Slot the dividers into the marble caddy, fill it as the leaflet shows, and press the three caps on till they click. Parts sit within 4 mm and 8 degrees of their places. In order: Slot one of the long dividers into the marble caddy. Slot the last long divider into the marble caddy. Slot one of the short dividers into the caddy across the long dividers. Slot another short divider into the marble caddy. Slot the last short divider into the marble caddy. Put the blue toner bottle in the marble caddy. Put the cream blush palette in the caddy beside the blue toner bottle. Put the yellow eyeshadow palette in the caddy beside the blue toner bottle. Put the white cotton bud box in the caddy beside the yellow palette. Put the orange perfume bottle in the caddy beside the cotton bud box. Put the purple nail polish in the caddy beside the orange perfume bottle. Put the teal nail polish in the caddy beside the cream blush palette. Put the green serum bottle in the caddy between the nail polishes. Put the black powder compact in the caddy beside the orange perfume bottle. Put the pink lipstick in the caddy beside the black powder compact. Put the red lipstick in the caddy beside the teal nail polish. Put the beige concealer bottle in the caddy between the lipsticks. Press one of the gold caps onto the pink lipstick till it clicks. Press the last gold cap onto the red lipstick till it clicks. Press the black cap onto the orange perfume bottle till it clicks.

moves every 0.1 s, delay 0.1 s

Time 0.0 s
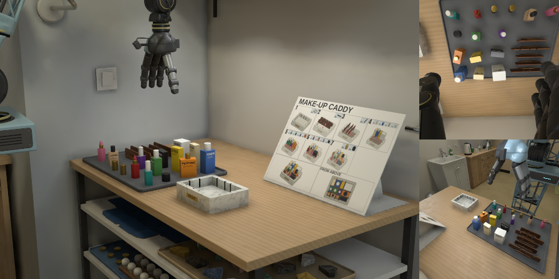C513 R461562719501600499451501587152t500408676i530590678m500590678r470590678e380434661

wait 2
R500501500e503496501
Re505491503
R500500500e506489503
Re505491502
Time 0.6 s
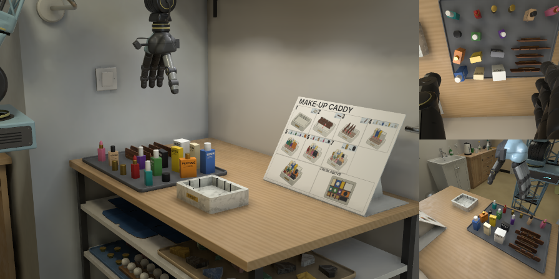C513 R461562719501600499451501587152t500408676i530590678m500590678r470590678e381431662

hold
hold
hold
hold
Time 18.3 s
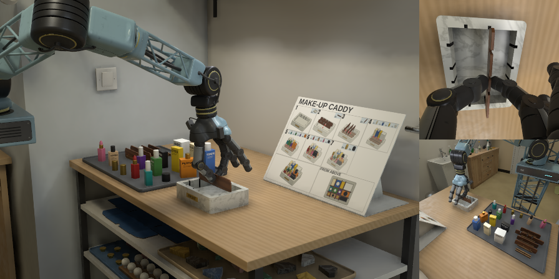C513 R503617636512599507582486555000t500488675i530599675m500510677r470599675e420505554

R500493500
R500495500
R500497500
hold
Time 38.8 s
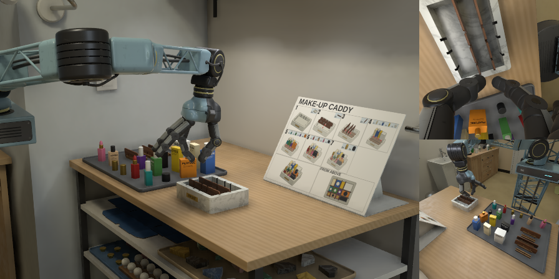C513 R487606657489599498401489492009t500483676i530623658m500515678r470623658e433524561

R482499548501531501500e515496520
R483499546501531500500e514495520
R483500544500531500500i500501499r500501499e513493520
R484500543500531500500e512492520
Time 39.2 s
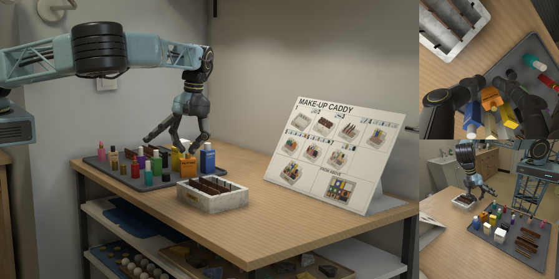C513 R481605675489599503406489533009t500483676i530623658m500515678r470623658e439521571

R484500542501531500500e512492522
R484500542501531500500e511491521
R485499541501531500500e511490523
R485499541500531500500e511488525
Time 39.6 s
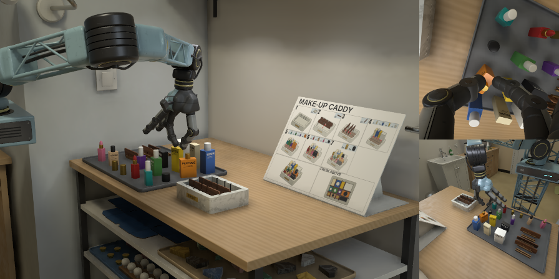C513 R473605696493599508436489576009t500483676i530623658m500515678r470623658e445516581

R484500540500531500500e511487528
R484500541501531500500e510486530
R485499540501530500500e510487532
R485499540500530500500e510487535
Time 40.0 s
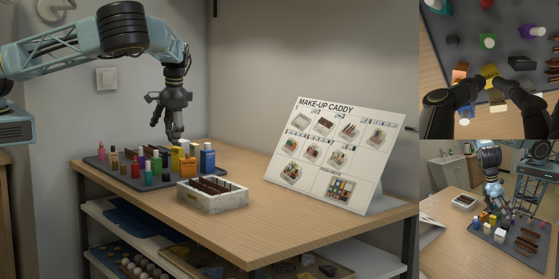C513 R467605713497599510477490597009t500483676i530623658m500515678r470623658e450509595

R485500541500530500500e509486538
R484500542500530499500e508486541
R483499544500530499500e507486545
R483499546500530500500e506486549
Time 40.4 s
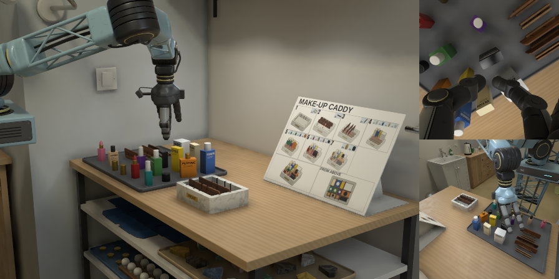C513 R461605729502600510518490598009t500483676i530623658m500515678r470623658e453503614

R482499548501530500500e504488552
R481502550501530500500e503491556
R480506552500529500500e502495560
R482514549500526499500e501502558
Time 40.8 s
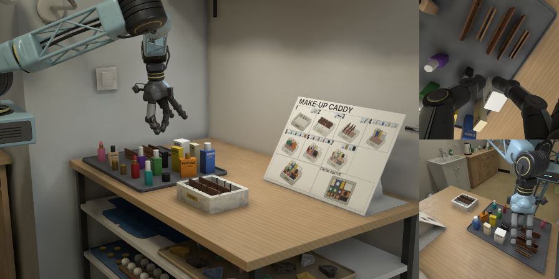C513 R453605751506600508559490580009t500483676i530623658m500515678r470623658e455499639

R485521542500522499500e501508550
R490526527501516500500e501511536
R495527514501511500500e502513522
R498522505501506499500e503512510
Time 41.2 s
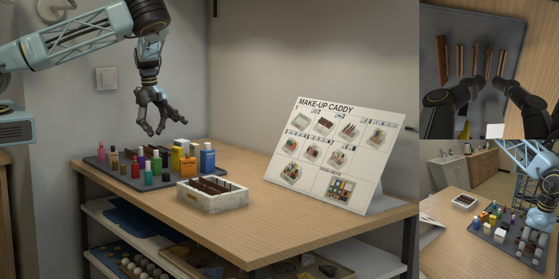C513 R448617767508600505581490557009t500483676i530623658m500515678r470623658e456503657

R499516501
R500509499
hold
hold
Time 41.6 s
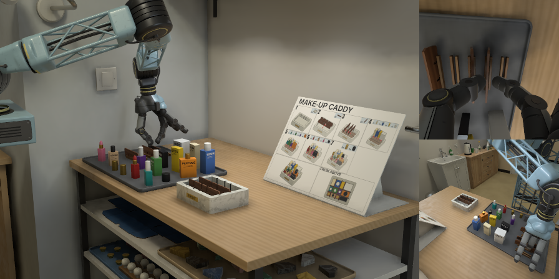C513 R448621767509599506582490556009t500483676i530623658m500515678r470623658e456506658

hold
R500502500
R500505500500501501500
R500506500
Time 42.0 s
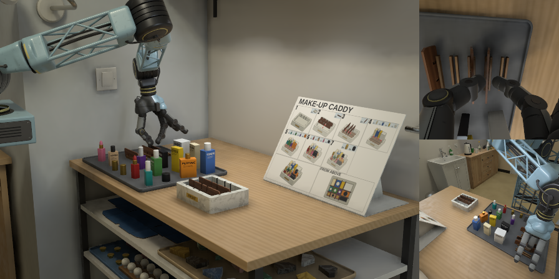C513 R448622767508599506583490555009t500483676i530623658m500515678r470623658e457506658

R500505500500500500500
R500507500
R500511500
R500510500
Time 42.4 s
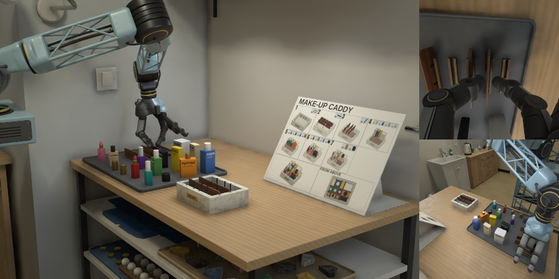C513 R448625767508599506583490555009t500483676i530623658m500515678r470623658e457508659

R500506500
R499503500e501504500
Re501504499
Rt500498501
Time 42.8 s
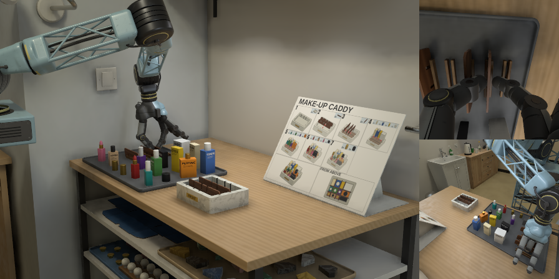C513 R448627767508600506583490555007t500485675i530623658m500515678r470623658e457509659

hold
Rt500497501
Rt500499501m500497500
Rt500503501m500494500
hold
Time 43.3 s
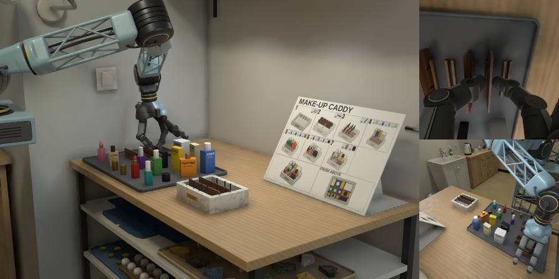C513 R448627767508600506583490556004t500485675i530623658m500513679r470623658e457509659

Rt500504500m500494499
Rt500502499m500495498
Rt500506497i500499501m500488495r500499501
Rt500510495i500495504m500482491r500495504
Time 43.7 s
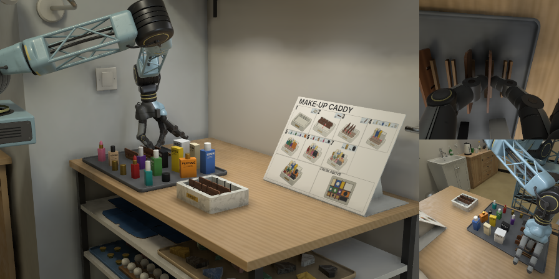C513 R448627767508599506583490556000t500487676i530623659m500510679r470623659e457509659

Rt500511494i500491507m500480490r500491507
Rt500512495i500491507r500491507
Ri500492506r500492506
Ri500492505r500492505
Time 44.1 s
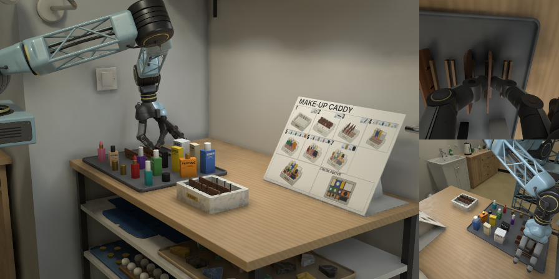C513 R448627767508599506583490555000t500488675i530614666m500509678r470614666e457509659

Ri500492505r500492505
Ri500492505r500492505
R500499499i500492505r500492505
R500492499i500492504r500492504
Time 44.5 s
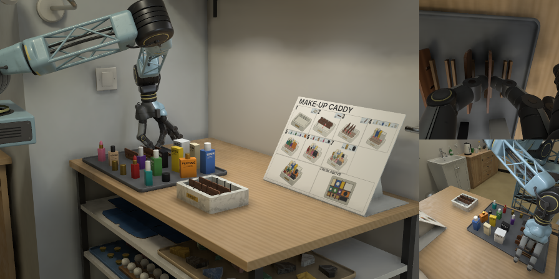C513 R448627767508599506583490555000t500488675i530604672m500510678r470604672e457509659

R500484500
R500474500e497487494
R501466498500498500500i500496502r500496502e496483490
R505459488500495500500e495478479
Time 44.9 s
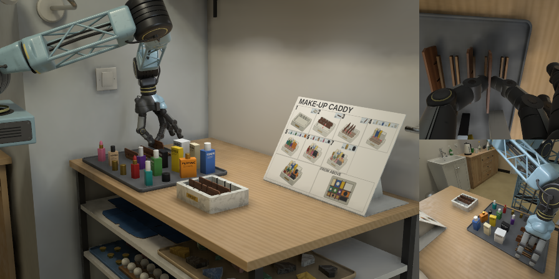C513 R448617767508599506582490556000t500488675i530598675m500509678r470598675e456503656

R509458477500491500500e495478467
R514466462500488500500e496483454
R519478451500486501500e496490444
R522489445499484501500e496497440
